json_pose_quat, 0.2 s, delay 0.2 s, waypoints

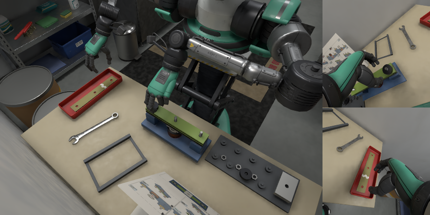R 402 -340 953, -1 2 -100, 98 -20 -1, 54, tips 15 12 125, 24 81 125, 7 81 125, -10 40 66, -22 39 60. L 442 0 990, 0 0 -100, -100 0 0, 42, tips 15 -18 125, 24 -75 126, 6 -75 125, -10 -41 57, -22 -41 52. Base. Camera 772 282 1542, -46 -38 -80, -60 80 -3
{"right": {"position": [0.402, -0.340, 0.953], "rotation": [0.008, -0.773, -0.634, -0.003], "gripper": 0.054, "thumb": [0.015, 0.012, 0.125], "index": [0.024, 0.081, 0.125], "middle": [0.007, 0.081, 0.125], "ring": [-0.010, 0.040, 0.066], "little": [-0.022, 0.039, 0.060]}, "left": {"position": [0.442, 0.000, 0.990], "rotation": [0.002, -0.706, 0.708, 0.000], "gripper": 0.042, "thumb": [0.015, -0.018, 0.125], "index": [0.024, -0.075, 0.126], "middle": [0.006, -0.075, 0.125], "ring": [-0.010, -0.041, 0.057], "little": [-0.022, -0.041, 0.052]}, "base": [0.000, 0.000, 0.000]}

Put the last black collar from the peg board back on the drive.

{"right": {"position": [0.402, -0.339, 0.953], "rotation": [0.007, -0.773, -0.634, -0.002], "thumb": [0.015, 0.013, 0.125], "index": [0.023, 0.081, 0.125], "ring": [-0.010, 0.040, 0.065], "little": [-0.021, 0.039, 0.059]}, "left": {"position": [0.441, 0.053, 0.994], "rotation": [0.001, -0.704, 0.710, 0.002], "gripper": 0.052, "thumb": [0.015, -0.014, 0.125], "index": [0.024, -0.081, 0.126], "middle": [0.006, -0.080, 0.125], "ring": [-0.010, -0.041, 0.062], "little": [-0.021, -0.039, 0.056]}}
